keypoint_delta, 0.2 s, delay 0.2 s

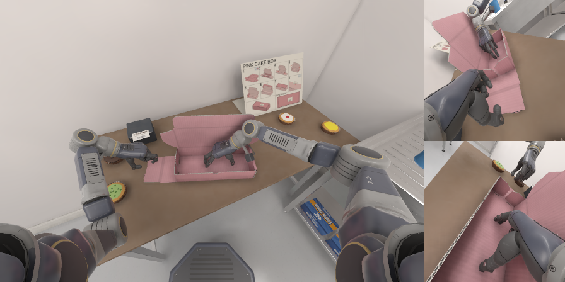R 36 615 377, -3 100 -2, -100 -4 -5, 96, tips 15 -13 122, 24 106 124, 6 107 125, -10 40 66, -21 39 60. L -272 576 345, 19 98 0, -94 19 -28, 27, tips 16 -18 107, 16 -76 108, 6 -43 74, -10 -40 66, -21 -39 59. Base. Head 0 50. Camera 630, 0 77 64, 100 0 0

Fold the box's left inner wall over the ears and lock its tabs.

R501515499504496498517505497t499506501i500500500m501473502r500500500l501500499 L499524503477501510490506493t501500500i500500500m500500500r500500500l500500500 E501500
